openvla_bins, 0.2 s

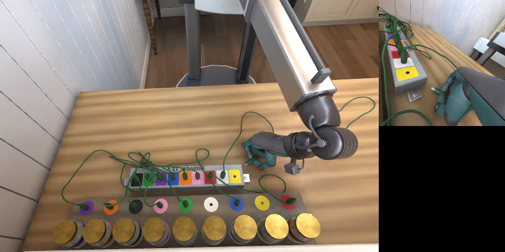R 185 105 625, -19 68 70, -59 -65 47, 0, tips 18 37 104, 19 57 103, 7 32 72, -8 29 65, -17 31 57. Base. Camera 582, -5 -56 -83

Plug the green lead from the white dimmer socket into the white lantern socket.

127 127 126 128 127 127 0 128 128 128 128 128 128 128 128 127 128 128 127 128 128 128 128 128 128
